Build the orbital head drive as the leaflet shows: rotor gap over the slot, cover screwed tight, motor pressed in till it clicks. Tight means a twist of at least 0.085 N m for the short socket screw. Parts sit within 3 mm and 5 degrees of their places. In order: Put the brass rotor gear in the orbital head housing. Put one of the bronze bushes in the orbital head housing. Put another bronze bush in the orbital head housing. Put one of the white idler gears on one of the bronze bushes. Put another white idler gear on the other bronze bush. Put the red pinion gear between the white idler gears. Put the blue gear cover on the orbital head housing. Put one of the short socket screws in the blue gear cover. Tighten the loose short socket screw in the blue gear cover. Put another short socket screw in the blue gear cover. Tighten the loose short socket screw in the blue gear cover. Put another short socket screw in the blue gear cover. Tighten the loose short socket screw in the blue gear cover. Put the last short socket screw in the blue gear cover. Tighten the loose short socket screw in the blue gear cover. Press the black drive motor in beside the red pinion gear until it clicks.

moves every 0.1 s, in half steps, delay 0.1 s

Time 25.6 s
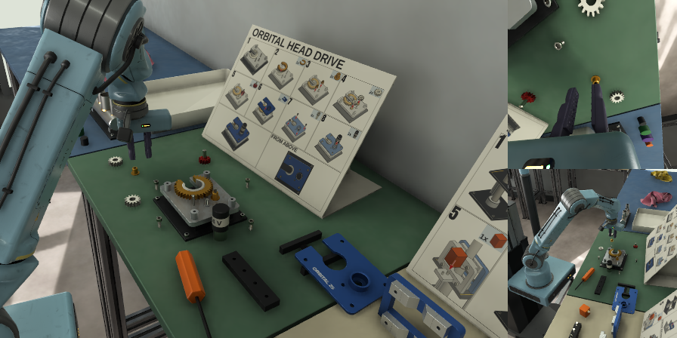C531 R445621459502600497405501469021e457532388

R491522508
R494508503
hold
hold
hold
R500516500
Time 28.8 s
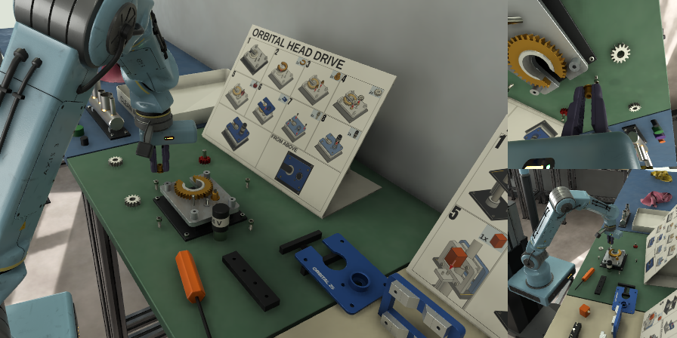C531 R463616440501600500403501477011e459524370

R564484431
R559492436
R541508455
R523520476
R509518491
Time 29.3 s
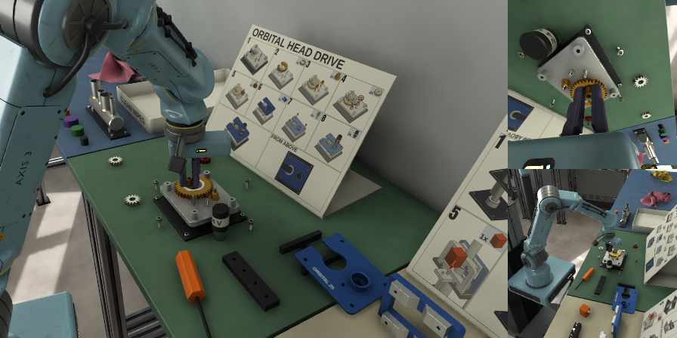C531 R478613423500600500403500478011e457520357

R503508495
R502502500500502498500
hold
R498500500500500500500
hold
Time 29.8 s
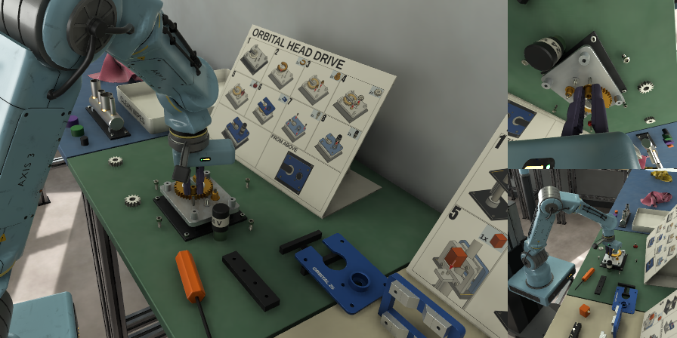C531 R480616422501600499402501478011e458520357

hold
hold
R500502500
R500504500
R500506500
R500508500
